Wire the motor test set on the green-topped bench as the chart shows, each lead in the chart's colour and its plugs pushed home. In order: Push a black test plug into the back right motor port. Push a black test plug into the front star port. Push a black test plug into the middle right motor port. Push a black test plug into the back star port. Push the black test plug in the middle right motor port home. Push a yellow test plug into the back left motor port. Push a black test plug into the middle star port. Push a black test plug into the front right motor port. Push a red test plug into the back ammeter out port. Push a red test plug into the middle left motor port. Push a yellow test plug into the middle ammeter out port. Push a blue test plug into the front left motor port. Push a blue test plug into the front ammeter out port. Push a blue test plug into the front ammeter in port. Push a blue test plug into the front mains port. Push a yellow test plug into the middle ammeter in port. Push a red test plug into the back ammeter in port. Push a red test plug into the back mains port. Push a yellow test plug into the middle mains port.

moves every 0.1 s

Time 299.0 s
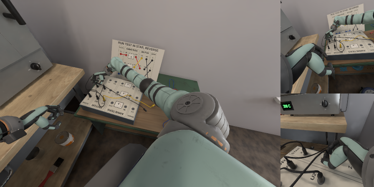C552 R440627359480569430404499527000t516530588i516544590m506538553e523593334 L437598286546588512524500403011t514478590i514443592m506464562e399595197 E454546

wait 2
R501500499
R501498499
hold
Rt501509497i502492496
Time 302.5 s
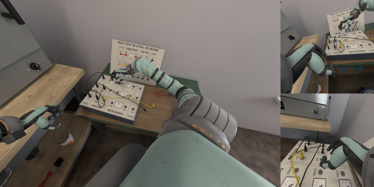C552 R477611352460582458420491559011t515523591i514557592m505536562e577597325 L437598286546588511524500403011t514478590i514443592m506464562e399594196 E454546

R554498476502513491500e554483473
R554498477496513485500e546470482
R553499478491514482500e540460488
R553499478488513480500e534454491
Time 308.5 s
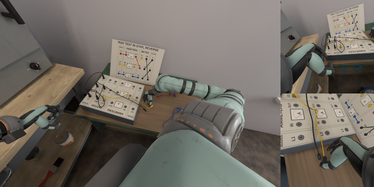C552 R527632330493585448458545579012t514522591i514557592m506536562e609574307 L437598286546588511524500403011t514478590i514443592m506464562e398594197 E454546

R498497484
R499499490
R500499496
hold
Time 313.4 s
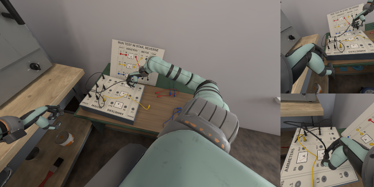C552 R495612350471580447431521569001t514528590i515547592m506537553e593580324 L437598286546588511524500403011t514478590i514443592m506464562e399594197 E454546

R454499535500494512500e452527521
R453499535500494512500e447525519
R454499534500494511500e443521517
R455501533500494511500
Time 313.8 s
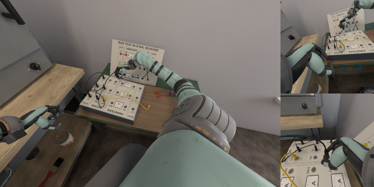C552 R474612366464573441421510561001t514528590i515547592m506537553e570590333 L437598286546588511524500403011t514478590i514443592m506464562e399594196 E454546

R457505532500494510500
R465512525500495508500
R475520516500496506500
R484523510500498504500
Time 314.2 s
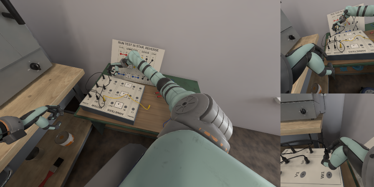C552 R461619376461567437416502554001t514528590i515547592m506537553e547593336 L437598286546588511524500403011t514478590i514443592m506464562e399594196 E454546

R490519505500499502500
R494512502
R498504500501500501500
hold
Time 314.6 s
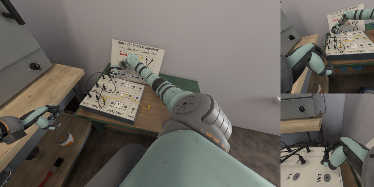C552 R459624377460566436415500553001t514528590i515547592m506537553e541594336 L437598286546588511524500403011t514478590i514443592m506464562e399594196 E454546

hold
hold
hold
hold
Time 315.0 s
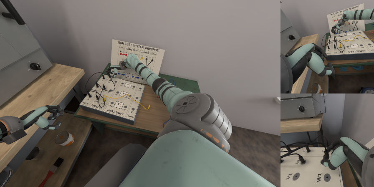C552 R459624378460566437415500553001t514528590i515547592m506537553e541594336 L437598286546588511524500403011t514478590i514443592m506464562e399594196 E454546

hold
hold
hold
hold
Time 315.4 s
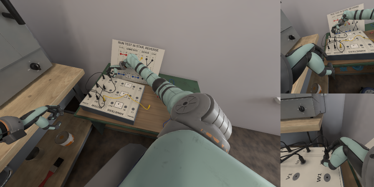C552 R459624378460567437415500553001t514528590i515547592m506537553e541594336 L437598286546588511524500403011t514478590i514443592m506464562e399594196 E454546

R500503499495500503500
R499506499491500507500
R499504499
hold
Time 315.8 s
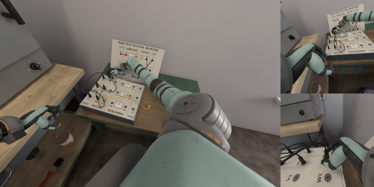C552 R458626378456558432415499553001t514528590i515547592m506537553e537594335 L437598286546588511524500403011t514478590i514443592m506464562e399594196 E454546

R501498498500500500500
hold
hold
R500498498500500499500
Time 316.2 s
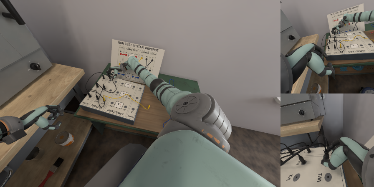C552 R458626377457558431415499553001t514528590i515547592m506537553e537594335 L437598286546588511524500403011t514478590i514443592m506464562e399594196 E454546

R501499498499500498500
R501501498
R500503498
R500503499
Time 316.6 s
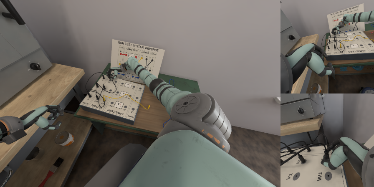C552 R458627377457558431415501553001t514528590i515547592m506537553e537594335 L437598286546588511524500403011t514478590i514443592m506464562e399594196 E454546

R501502499
hold
hold
hold
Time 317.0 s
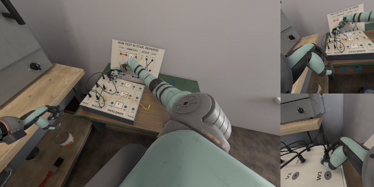C552 R458628377457558431415501553001t514528590i516547592m506537553e536594335 L437598286546588511524500403011t514478590i514443592m506464562e399594196 E454546

hold
hold
hold
hold
R501501498t502513494i502487492
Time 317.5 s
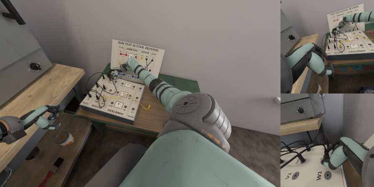C552 R459628377457558431415501553001t514528590i516547592m506537553e536594335 L437598286546588511524500403011t514478590i514443592m506464562e399594196 E454546

R501502498t503518490i504482487
R501503498t503519489
R500504498
R500504498t503518490
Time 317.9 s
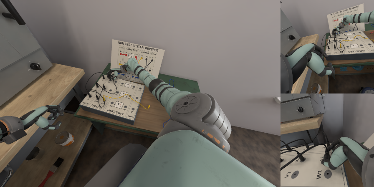C552 R458629377457558431415501553000t514529589i516546592m506537553e536595335 L437598286546588511524500403011t514478590i514443592m506464562e399595197 E454546

R501503499
R501503499
hold
hold
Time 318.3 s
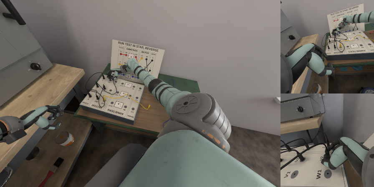C552 R458630378457558431415501553000t514529589i516546592m506537553e535595335 L437598286546588512524500403011t514478590i514443592m506464562e399595197 E454546

R501501499t503516492i504484489
R500500499t501508497i501492496
R500499499t500499500i500499500
R501498498i500501500
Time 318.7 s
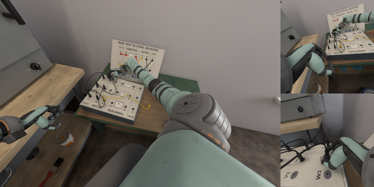C552 R458630377457559431415501553002t514527589i515547592m506537553e535594335 L437598286546588511524500403011t514478590i514443592m506464562e399594197 E454546

R501495498t500499500i500501500
R501492499t500498500i500501499
R501489499t500496500i500503499
R501488499
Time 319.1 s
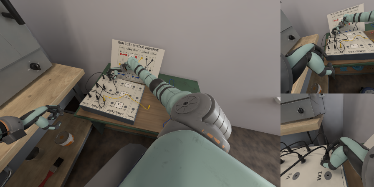C552 R459627377457559431415501553006t514524589i515550592m506537553e537594335 L437598286546588511524500403011t514478590i514443592m506464562e399594196 E454546

R502490499
R501492499t500501500i499503500m500499504
Rt500502501m500499506
Ri500502500m500499506
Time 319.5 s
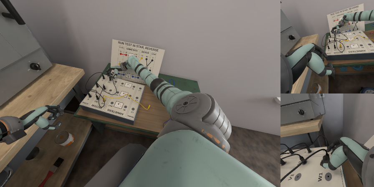C552 R459625377457558431415501553007t514525590i515553592m506536558e538594335 L437598286546588511524500403011t514478590i514443592m506464562e399594196 E454546

Rm500500505
hold
Rm500501502
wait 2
R500497498
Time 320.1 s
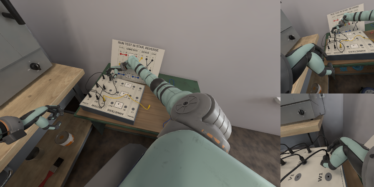C552 R459625377457558431415501553007t514525590i515554592m506537562e538594335 L437598286546588511524500403011t514478590i514443592m506464562e399594196 E454546

hold
R501498498
hold
hold
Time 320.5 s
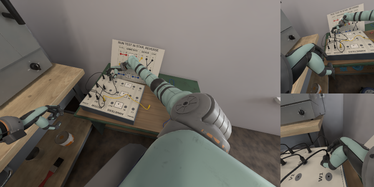C552 R459625377457558431415501553007t514525590i515554592m506537562e538594335 L437598286546588511524500403011t514478590i514443592m506464562e399594196 E454546

R501499499t500504500i500495500
R501500500
Ri500495500
R500499498
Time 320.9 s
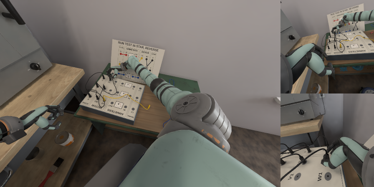C552 R459625377457558431415501553001t514529591i515549592m506537562e538594335 L437598286546588511524500403011t514478590i514443592m506464562e399594196 E454546

Rt500502500
R501499499
R501501499t501501498i501496498
R500502498t501507496i502491495m500500498
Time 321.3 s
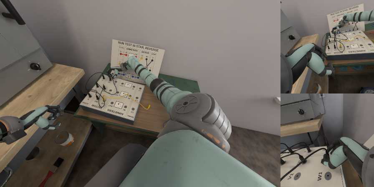C552 R459626378457558431415501553001t515529590i516548592m506537562e537594335 L437598286546588511524500403011t514478590i514443592m506464562e399594196 E454546

R500503498t501507496i502491495m500500497
R500503498t500508496i501491495
R500505498t500508496m500500497
R500506498t501509496i502490495
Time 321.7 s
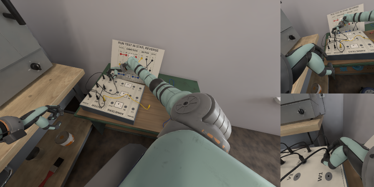C552 R458627378457558431415501553000t516531588i516545590m506537558e536594336 L437598286546588512524500403011t514478590i514443592m506464562e399595197 E454546

R501507497t500509496m500500497
R501507497t500508497
R501507498i502492496m500500497
R501506498t500507498i501494497
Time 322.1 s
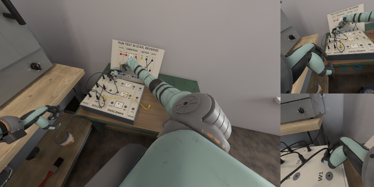C552 R458628377457559431415501553000t516533588i517542588m506537555e536595335 L437598286546588512524500403011t514478590i514443592m506464562e399595197 E454546

Rt499504499i500497500m500500498
Rt499502500i500499501m500501498
Rt499501500
Rt499500500i500500501m499500500
